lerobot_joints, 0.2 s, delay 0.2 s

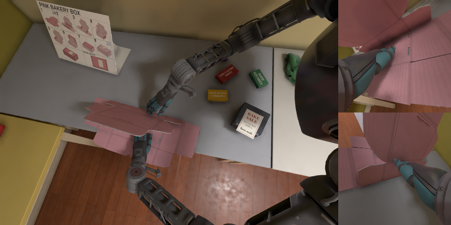R joints 31 8 -52 93 22 -76 14, 488 74 841, -8 -7 -99, 75 65 -11, 28, tips 55 105 74, 25 142 98, 4 153 102, -18 145 98. L joints 35 51 -55 73 108 -46 -74, 548 298 755, 7 -12 -99, -43 89 -14, 30, tips 55 -104 74, 27 -143 97, -2 -154 101, -18 -146 97. Torso joints 608. Base. Camera 349 318 1545, 17 -28 -95, -95 -29 -9
{"right_j1.pos": 31.4, "right_j2.pos": 7.6, "right_j3.pos": -52.4, "right_j4.pos": 93.3, "right_j5.pos": 22.3, "right_j6.pos": -76.3, "right_j7.pos": 14.4, "right_grip.pos": 29, "right_thumb_x.pos": 54.6, "right_thumb_y.pos": 104.7, "right_thumb_z.pos": 73.6, "right_index_x.pos": 25.0, "right_index_y.pos": 142.4, "right_index_z.pos": 97.9, "right_middle_x.pos": 4.3, "right_middle_y.pos": 153.4, "right_middle_z.pos": 102.0, "right_ring_x.pos": -17.7, "right_ring_y.pos": 144.5, "right_ring_z.pos": 97.6, "left_j1.pos": 34.7, "left_j2.pos": 51.1, "left_j3.pos": -55.1, "left_j4.pos": 73.0, "left_j5.pos": 108.1, "left_j6.pos": -45.9, "left_j7.pos": -73.9, "left_grip.pos": 31, "left_thumb_x.pos": 54.9, "left_thumb_y.pos": -103.8, "left_thumb_z.pos": 74.0, "left_index_x.pos": 26.5, "left_index_y.pos": -143.1, "left_index_z.pos": 96.9, "left_middle_x.pos": -1.6, "left_middle_y.pos": -153.7, "left_middle_z.pos": 101.0, "left_ring_x.pos": -17.9, "left_ring_y.pos": -145.5, "left_ring_z.pos": 97.1, "t1.pos": 607.9, "forward.pos": 0.0, "left.pos": 0.0, "turn_left.pos": 0.0}

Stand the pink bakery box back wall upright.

{"right_j1.pos": 37.3, "right_j2.pos": 0.3, "right_j3.pos": -53.7, "right_j4.pos": 83.6, "right_j5.pos": 24.8, "right_j6.pos": -84.6, "right_j7.pos": 14.6, "right_grip.pos": 32, "right_thumb_x.pos": 55.1, "right_thumb_y.pos": 104.1, "right_thumb_z.pos": 74.5, "right_index_x.pos": 29.4, "right_index_y.pos": 146.1, "right_index_z.pos": 93.2, "right_middle_x.pos": 4.3, "right_middle_y.pos": 153.6, "right_middle_z.pos": 102.7, "right_ring_x.pos": -17.4, "right_ring_y.pos": 144.5, "right_ring_z.pos": 97.6, "left_j1.pos": 35.7, "left_j2.pos": 50.9, "left_j3.pos": -56.9, "left_j4.pos": 72.9, "left_j5.pos": 105.7, "left_j6.pos": -46.6, "left_j7.pos": -71.6, "left_grip.pos": 16, "left_thumb_x.pos": 54.9, "left_thumb_y.pos": -103.7, "left_thumb_z.pos": 74.0, "left_index_x.pos": 26.7, "left_index_y.pos": -142.3, "left_index_z.pos": 97.4, "left_middle_x.pos": 5.1, "left_middle_y.pos": -140.7, "left_middle_z.pos": 114.1, "left_ring_x.pos": -17.9, "left_ring_y.pos": -145.5, "left_ring_z.pos": 96.2, "t1.pos": 607.6, "forward.pos": 0.0, "left.pos": 0.0, "turn_left.pos": 0.0}
